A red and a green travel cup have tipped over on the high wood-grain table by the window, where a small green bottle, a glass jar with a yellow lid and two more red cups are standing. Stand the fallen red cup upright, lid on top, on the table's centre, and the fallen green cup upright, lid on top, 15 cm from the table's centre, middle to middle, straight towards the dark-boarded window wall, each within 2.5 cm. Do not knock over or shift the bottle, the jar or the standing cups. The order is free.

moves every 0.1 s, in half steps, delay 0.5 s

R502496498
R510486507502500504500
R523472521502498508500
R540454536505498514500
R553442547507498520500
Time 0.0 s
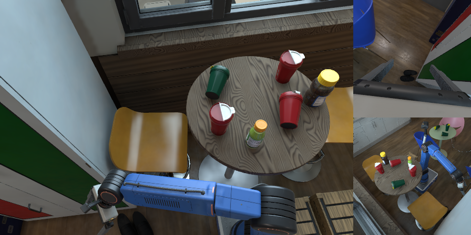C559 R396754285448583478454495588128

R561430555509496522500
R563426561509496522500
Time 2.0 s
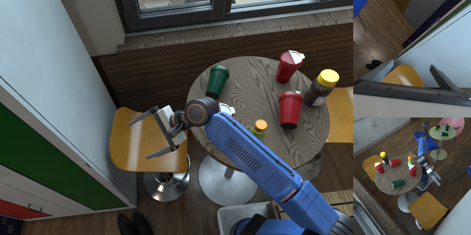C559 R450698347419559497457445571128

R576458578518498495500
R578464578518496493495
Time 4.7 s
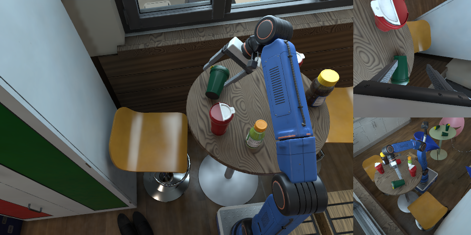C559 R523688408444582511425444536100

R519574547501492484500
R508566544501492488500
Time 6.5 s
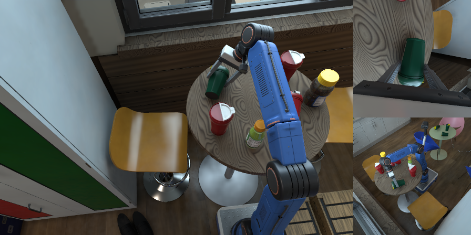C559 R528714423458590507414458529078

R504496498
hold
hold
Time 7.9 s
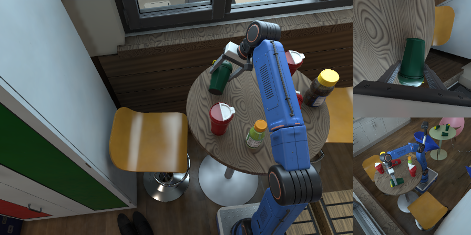C559 R532705424459589519413455520079

R532484506538496494500
R532482506538496494500
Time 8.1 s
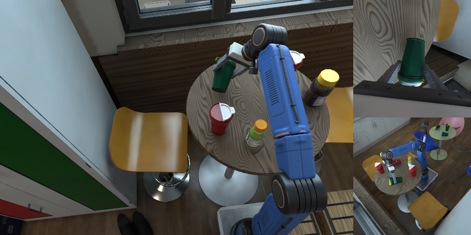C559 R535702425459586530412454511079

R533484508538496494500
R530484506538496494500
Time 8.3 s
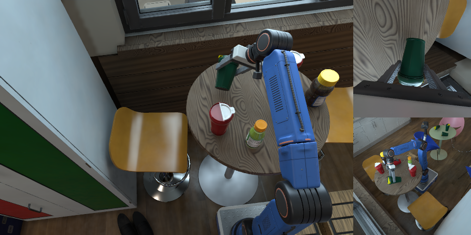C559 R539700427460581542411455502079

R530486504536496492500
R528486504536498492500
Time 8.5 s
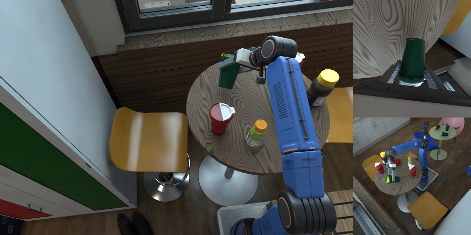C559 R542699428460576552410457494079

R528486506536500492500
R528486504538500490500
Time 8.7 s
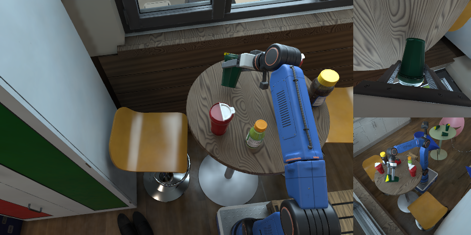C559 R546697429461569561409460487079

R528488502538500490500
R526488501536502490500
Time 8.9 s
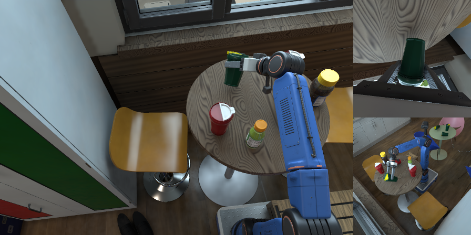C559 R548697429461563567409463482079

R526492501533504488500
R526498501531506488500
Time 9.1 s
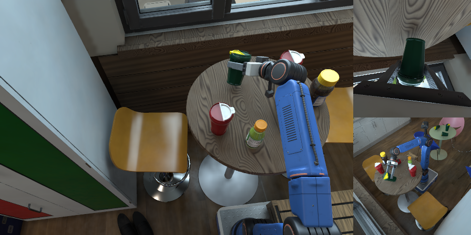C559 R551695430462553576408470475079

R524506499527506488500
R522512497521506489500
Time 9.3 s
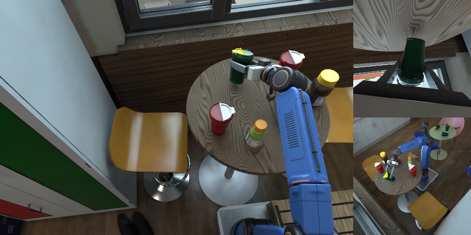C559 R553695431464546581407475472079

R516518497514504491500
R512520497506504496500
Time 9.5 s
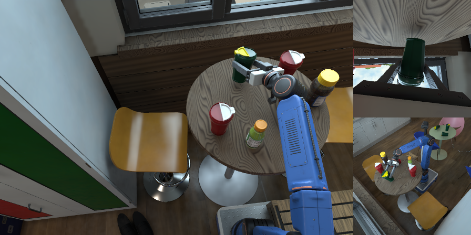C559 R556694431465536587406483470079

R508512498
hold
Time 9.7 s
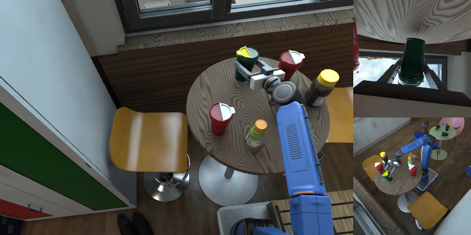C559 R558694432468528591405490470079

hold
R502496498502500500500
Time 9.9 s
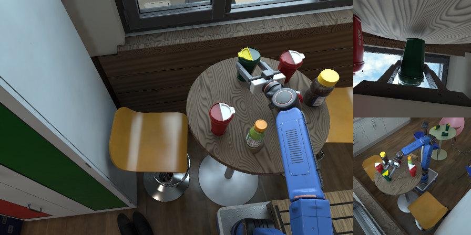C559 R560695431471521593404497471079

hold
hold
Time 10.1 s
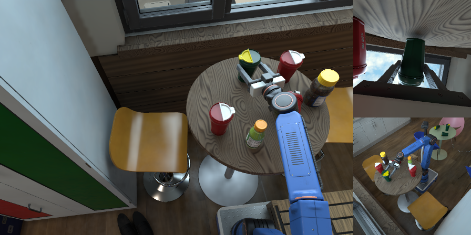C559 R562698431473520594404499473079

R502496498
R502500498
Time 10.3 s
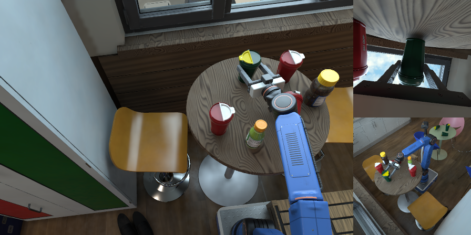C559 R562699431474520594404499473079

R502504498
R502506498
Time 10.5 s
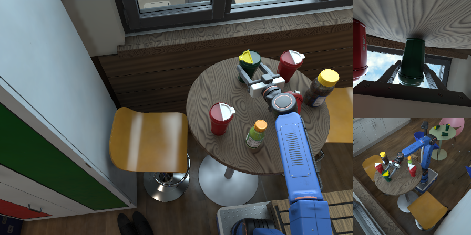C559 R562699431474519594404500473079

R502506498
R502506498
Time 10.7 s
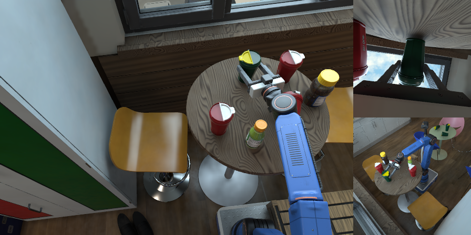C559 R562699431474519595404500473079

R502506498
R504506498
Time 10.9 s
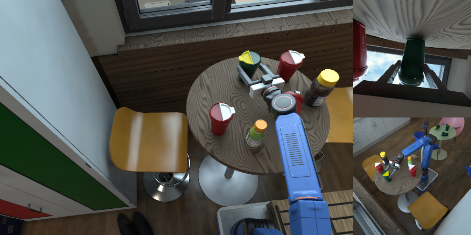C559 R562700431474519595404500473079

R502496498
hold
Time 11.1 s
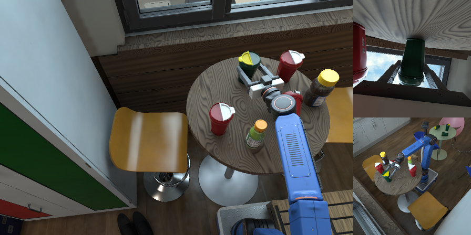C559 R562701431474519595404500473079

hold
hold
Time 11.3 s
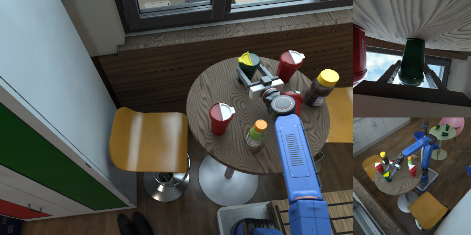C559 R562702431474519595404500473079

hold
hold
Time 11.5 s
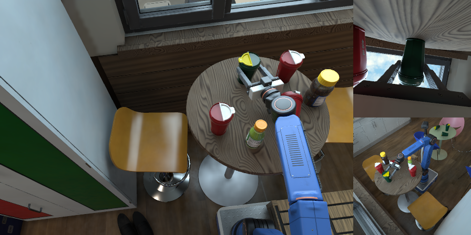C559 R562702431474518595404499473079

R504496498500500500540
R504496498500500500540
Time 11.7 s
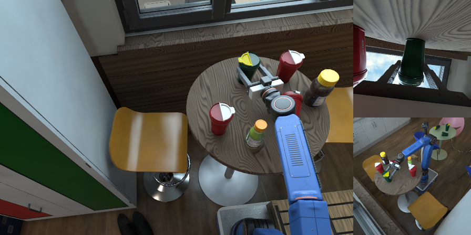C559 R562702431474519595404500473079

R502496498500500500540
R502496498500500500540
R502496498500500500528
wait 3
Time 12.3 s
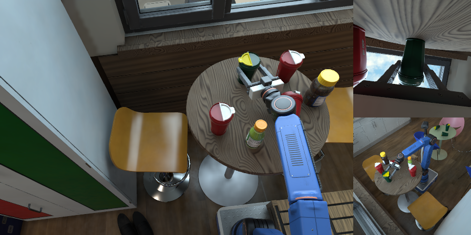C559 R562702431474519595404500473099

hold
hold
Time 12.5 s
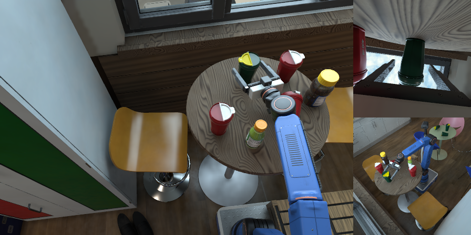C559 R562702431474519595404500473119

hold
hold
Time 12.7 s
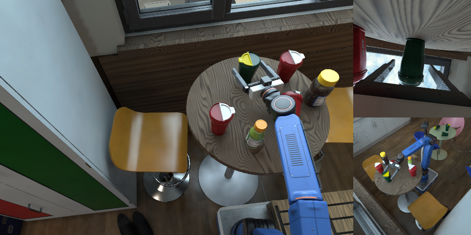C559 R562702431474519595404500473119

R503480486
R504462472498500502500
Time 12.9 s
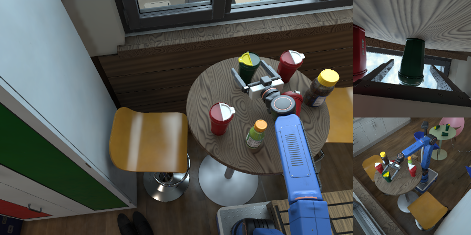C559 R562702431474519595404500473127

R506448458494500504500
R507446452490500505500
R515446443486504505500
R527452438480506505500
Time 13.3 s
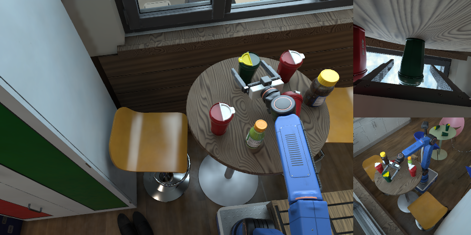C559 R562702431474519594404500473127

R539464438472508502500
R549476441464510498500
